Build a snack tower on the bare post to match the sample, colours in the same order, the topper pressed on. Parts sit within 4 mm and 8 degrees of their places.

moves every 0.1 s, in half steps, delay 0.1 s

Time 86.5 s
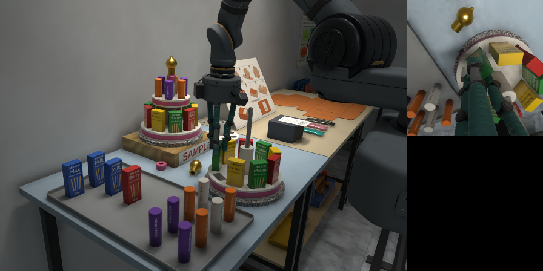C520 R515581453500600501526499596026e532458424

R500510500
R500510500500500500510
R500506500500500500509
R500502500
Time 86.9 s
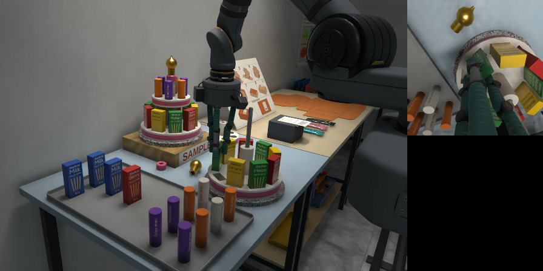C520 R515583453500600501526499597028e531459425

hold
hold
hold
R498478500
R494456497500502500507
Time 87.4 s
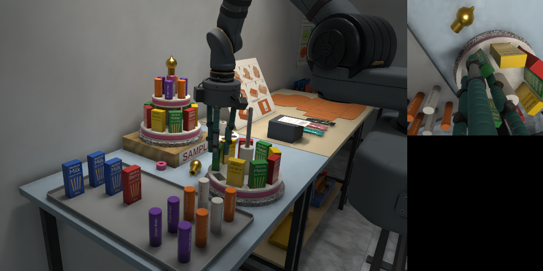C520 R515583453500600501526499597035e531459425

R476442484500506500500
R454440472500514500500
R432462460498522500500
R419488453498526500500
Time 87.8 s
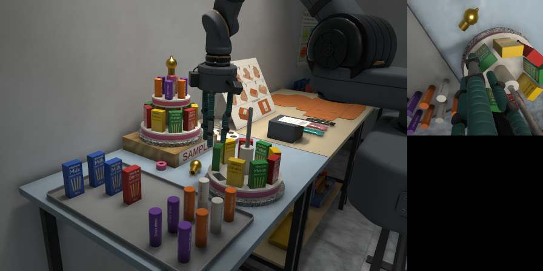C520 R510572450500600501531499595042e531453417

R411504450498526500500
R412506448500526500500
R412508448500528500500
R413506450500528502500
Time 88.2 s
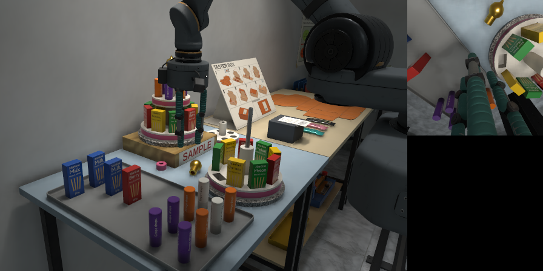C520 R491571439501600500550499587042e520455409

R412506448500526502500
R413506450500526502500
R415508451500526502500
R421510454500524502500
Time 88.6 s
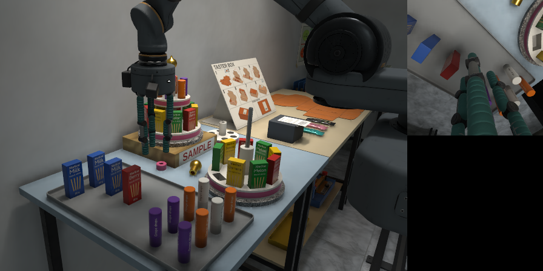C520 R472572428501600500567499574042e509461401

R447520468500516502500
R472526485500508502500
R492518499
R498506500
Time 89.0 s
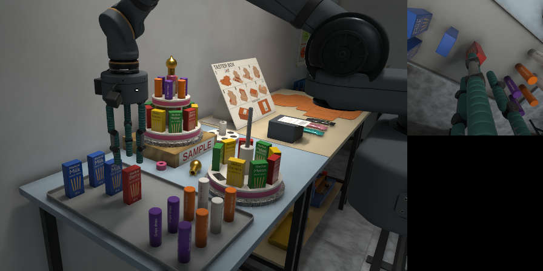C520 R460576421502600500576499565042e501469397

hold
hold
R500512502
R502526502500498500500
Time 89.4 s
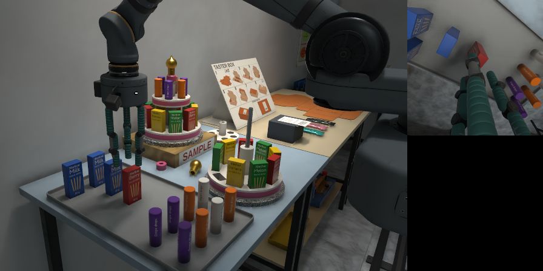C520 R460577421501600500576500565042e501469397

R502536502500496500500
R502538500
R500532500500498502500
R500524500500498502500
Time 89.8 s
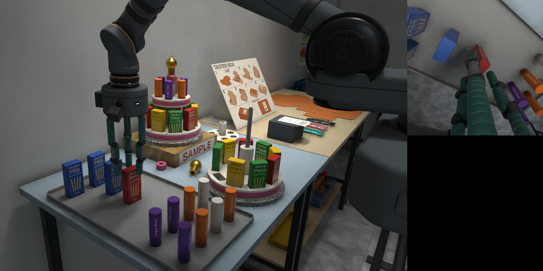C520 R460584421501600500575500566042e499473398

R500514500500498500500
hold
R500500500
R500500500500500500480
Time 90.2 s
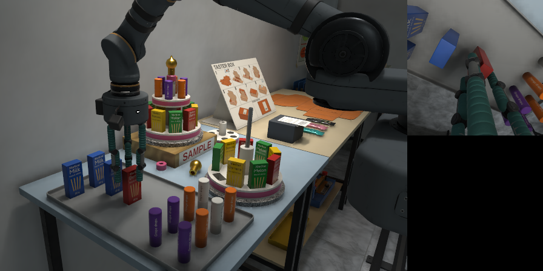C520 R460588421501600500574500567042e498475399

hold
hold
hold
hold
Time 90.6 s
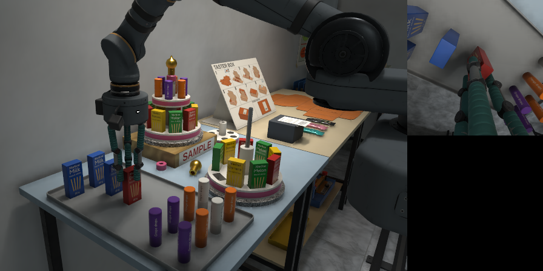C520 R460588421501600500574500567028e498475399

hold
hold
hold
R502476500500498500500
R508454503500496500500
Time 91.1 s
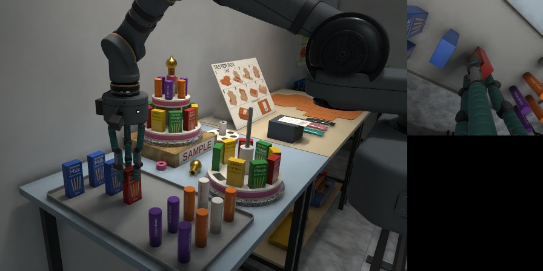C520 R460587421501600499574500567027e498475399

R527442509500486500500
R548444514500474500500
R560460518500468500500
R564480519498466498500
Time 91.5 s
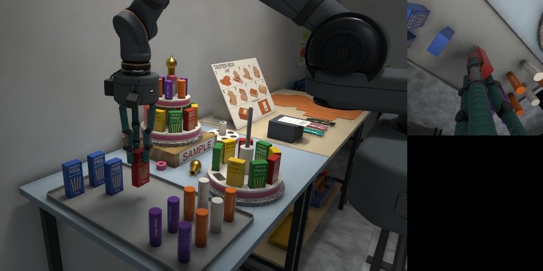C520 R467575424499600500564500577027e505465399

R565492521498464498500
R565494521500464498500
R565494521500464498500
R566494520500464498500
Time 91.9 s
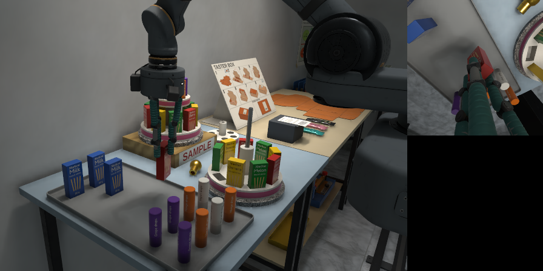C520 R481573428499600500540500592027e513457402

R564494519500464498500
R563494521500464498500
R563494521500464498500
R566494520500464498500
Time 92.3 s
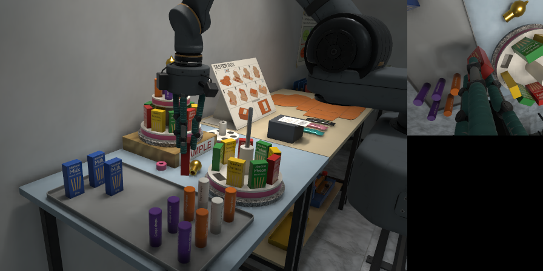C520 R495572432500600500513500599027e522452406

R566494520500464498500
R565494521500464500500
R563500521498464500500
R558508518498468498500
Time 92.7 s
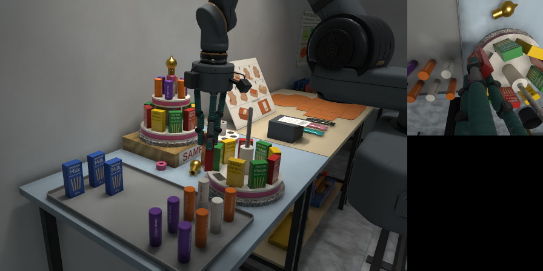C520 R510570437499600500486500599027e531448410

R538522513500478498500
R519532505500490498500
R506524501
hold
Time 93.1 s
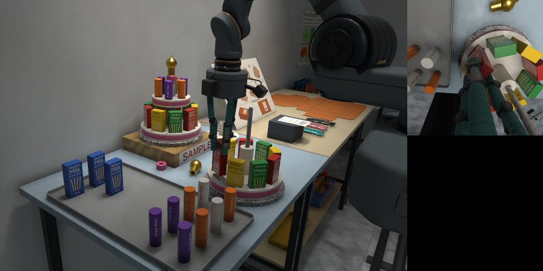C520 R517576439500600499472501596027e534449416

hold
hold
hold
R500506500500498500500
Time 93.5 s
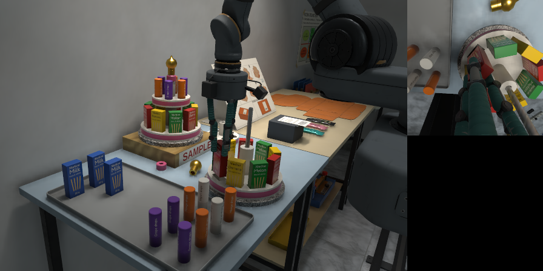C520 R517576439500600499472501596027e534450417

R502510498
R502510498500498500500
R500510500
R500512500
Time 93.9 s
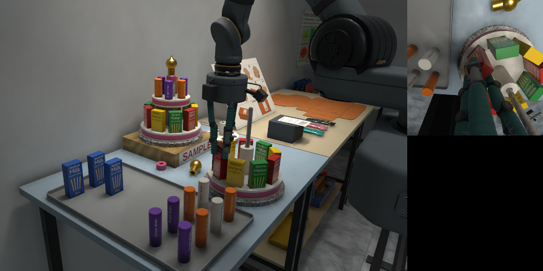C520 R517578439500600499471501596027e533451418

R500512500
R500510500
R500510500
R500512500
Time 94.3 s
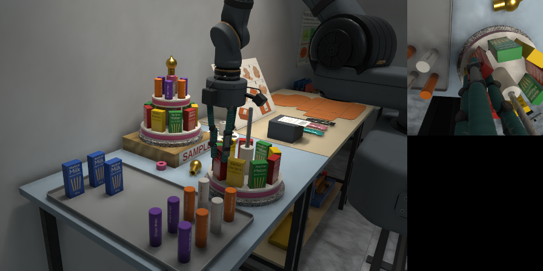C520 R517580439500600499471501596027e532453419

R500512500
R500510498
R500510498500500500510
R500508500500500500508
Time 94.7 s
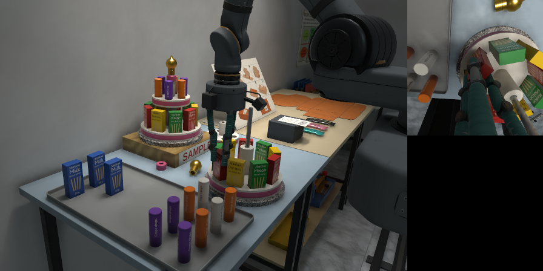C520 R517583439500600499471501596027e531454420

hold
hold
hold
hold
R500478500
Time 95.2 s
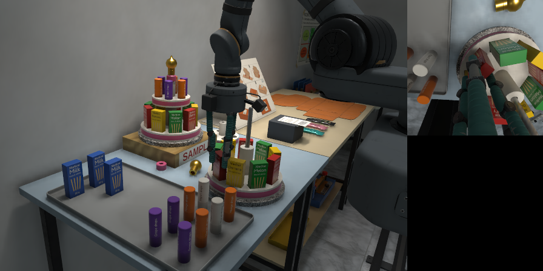C520 R517583439500600499471501596035e530455421

R497456504500498500517
R483440517
R468438535
R450458554
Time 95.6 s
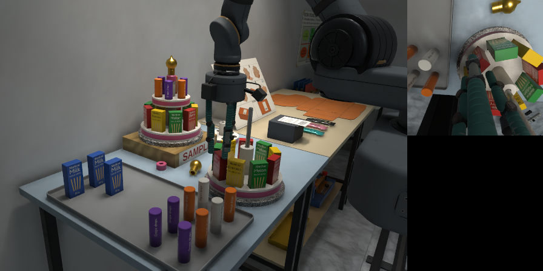C520 R516575440500600500470500595042e534450417

R438482566500498500500
R433496572
R437500568500498502500
R452500553
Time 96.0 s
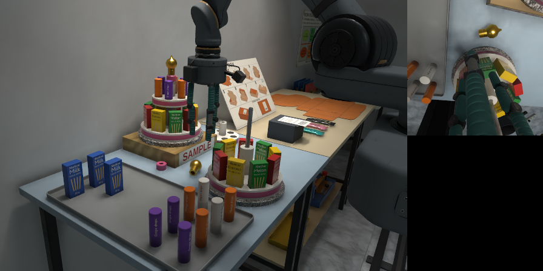C520 R504569453501600499469501595052e530455421

R468500535502498502500
R483500517
hold
R500500502
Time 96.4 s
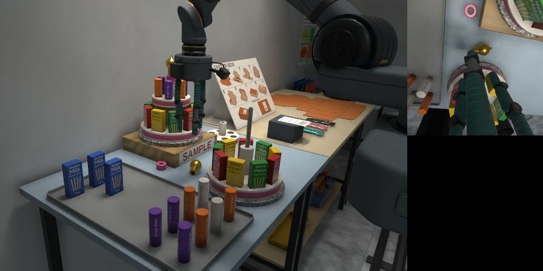C520 R496569462501600499468501595052e527461426

hold
B500499500
B500493500
B500483500
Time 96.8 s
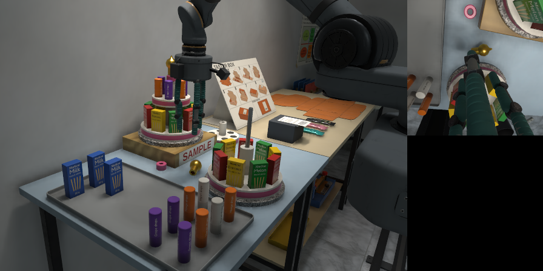C520 R496569462500600499468501595052e527461426

B500472501
B500461501
B500451501
B500444501
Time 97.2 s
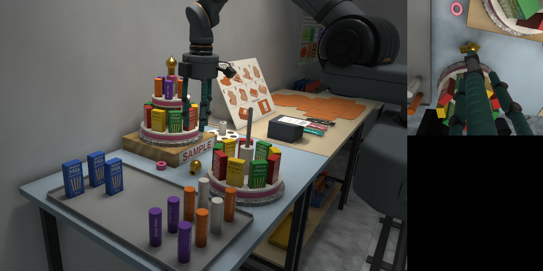C520 R502569471500600500468500595052e533461435

B500439501
B499436501
B499436501
B500438501
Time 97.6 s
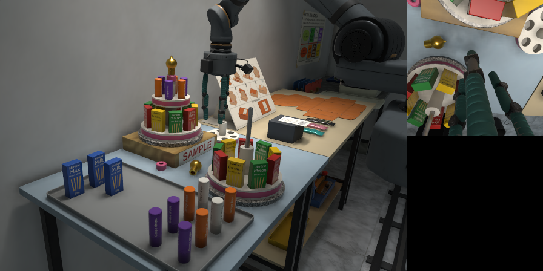C520 R517569492500600500467500595052e548461456

B500441501
B500447501
B500454501
B499464500
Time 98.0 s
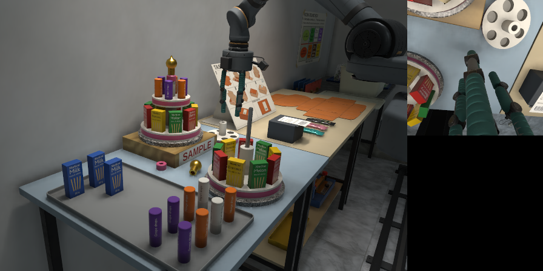C520 R532569514500600499467501594052e563461477

B499474500
B500486500
hold
hold
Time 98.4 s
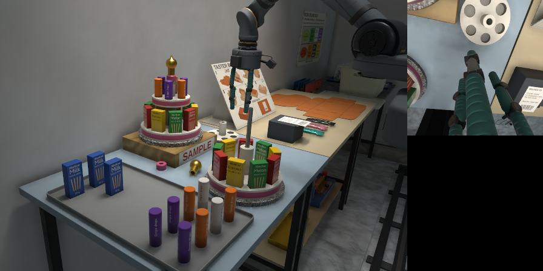C520 R539569523500600499467501594052e570461487

hold
hold
hold
hold
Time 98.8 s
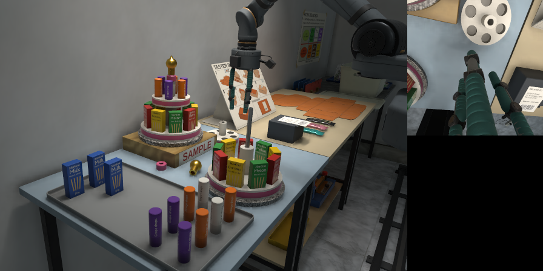C520 R539569523500600500467500594052e570461487

hold
R490506510
R477516525
R463526540
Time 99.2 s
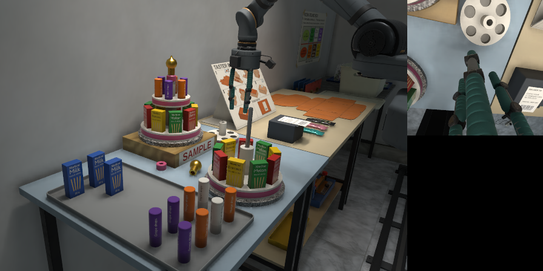C520 R538570524500600500467500594052e569462488

R451532550500498500500
R448536554
R453536551
R470534531
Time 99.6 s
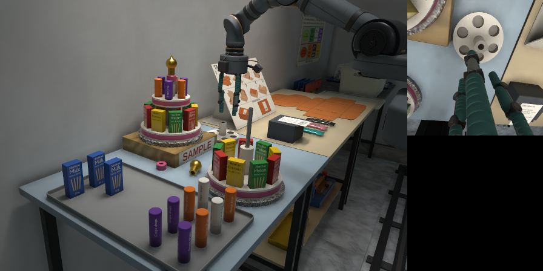C520 R529576534501600499466501594052e563478495

R485530514
R493518505
hold
hold
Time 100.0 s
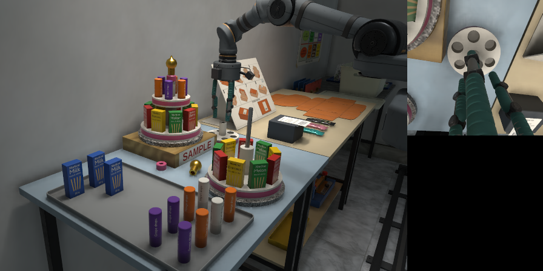C520 R525582538501600499466501594052e561489498

R500500500500500500500
hold
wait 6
R500516502
R499534504
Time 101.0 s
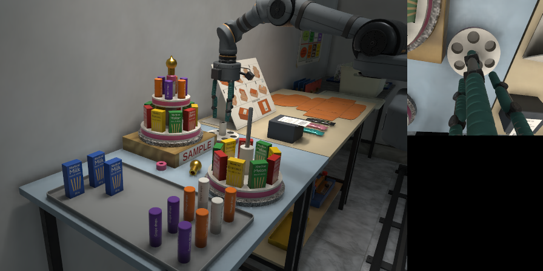C520 R524582538500600499466501594052e561488497

R500546502
R500548502
R500544500
R500534502
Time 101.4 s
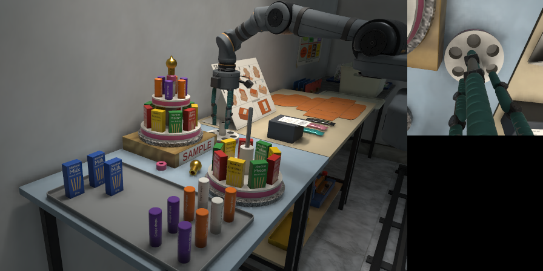C520 R525591539501600499466501594052e560495499

R500520502
hold
hold
R498498500500500500469
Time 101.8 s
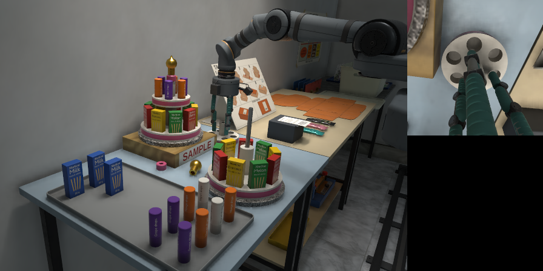C520 R525596539500600499466501594052e560499499

hold
hold
hold
hold
